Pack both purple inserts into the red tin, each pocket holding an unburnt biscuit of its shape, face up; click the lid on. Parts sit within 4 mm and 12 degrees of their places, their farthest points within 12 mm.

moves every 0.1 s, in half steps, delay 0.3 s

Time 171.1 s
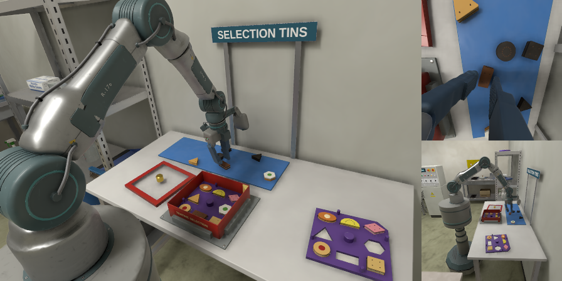C528 R495639474511599508577486562028e455503415

R500498497
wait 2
R500506500500502500500
R499514502
R499522502
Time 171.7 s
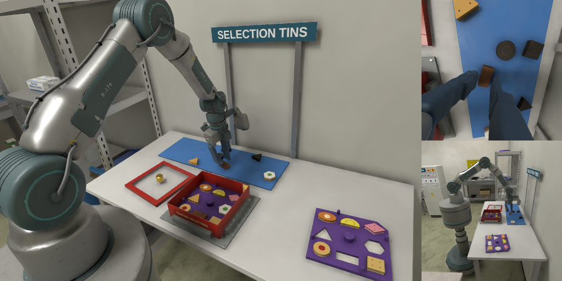C528 R496639473511599508577486562028e456504415

R499522502
R498520499
R498512499
R498506499
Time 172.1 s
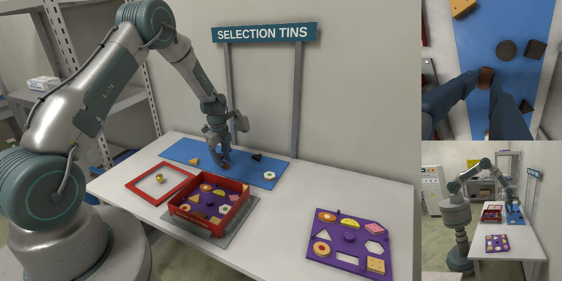C528 R496642474511599508578487561028e456506416

hold
hold
R498496499502502501491
hold
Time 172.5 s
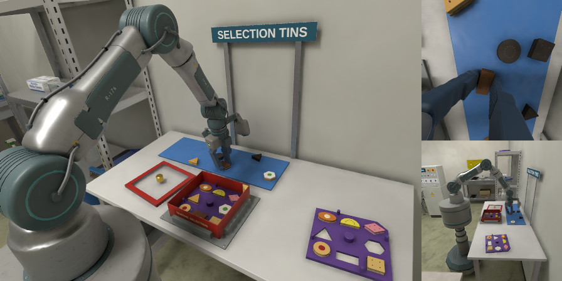C528 R496646474511599508578487562028e457508417

R498498499500500500500
hold
R497496498
R498490499
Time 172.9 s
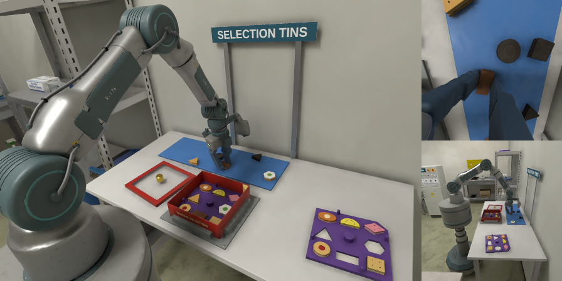C528 R496646474510599509578487561024e457508417

R500480497
R503466492
R508460481500498500500
R524466458500494500500
